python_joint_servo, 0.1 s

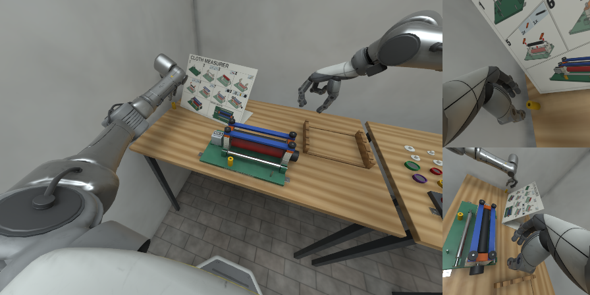R joints 97 61 -80 106 103 -51 5, 660 -95 260, 0 0 -100, 49 87 0, 40, tips 14 23 134, 26 78 135, 7 79 135, -11 43 71. L joints 56 47 -29 51 29 -70 22, 808 595 90, -10 27 -96, -94 -34 0, 39, tips 14 -23 135, 26 -78 136, 7 -79 135, -10 -43 71. Torso joints 693. Base. Camera 132 29 541, 63 24 -73, 35 -94 0
right.servo_j([1.694, 1.073, -1.389, 1.855, 1.806, -0.887, 0.087])
right.gripper.move(0.040)
right.move_thumb(0.014, 0.023, 0.134)
right.move_index(0.026, 0.078, 0.135)
right.move_middle(0.007, 0.079, 0.135)
right.move_ring(-0.011, 0.043, 0.071)
left.servo_j([0.978, 0.817, -0.509, 0.894, 0.508, -1.215, 0.376])
left.gripper.move(0.039)
left.move_thumb(0.014, -0.023, 0.135)
left.move_index(0.026, -0.078, 0.136)
left.move_middle(0.007, -0.079, 0.135)
left.move_ring(-0.010, -0.043, 0.071)
torso.move(0.693)
base.move(0.000, 0.000, 0.000)

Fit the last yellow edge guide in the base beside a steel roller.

right.move_thumb(0.013, 0.023, 0.134)
right.move_ring(-0.011, 0.043, 0.072)
left.servo_j([0.968, 0.810, -0.511, 0.881, 0.504, -1.195, 0.378])
